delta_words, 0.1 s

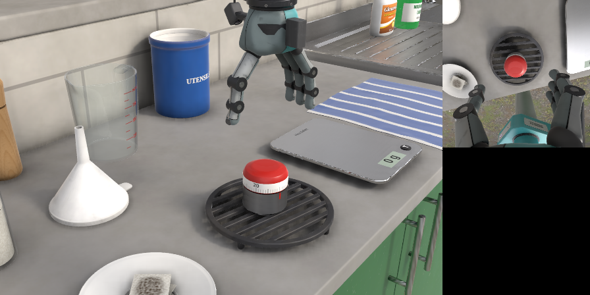R 59 236 622, 0 100 0, 81 0 58, 99, tips 0 -57 122, 19 56 123, 0 57 123, -19 55 123. Camera 404, 0 43 90, 100 1 0

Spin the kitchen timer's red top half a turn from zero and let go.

R up 7 tipaway 0 open 7t500495501i500505500m500506500r500507500
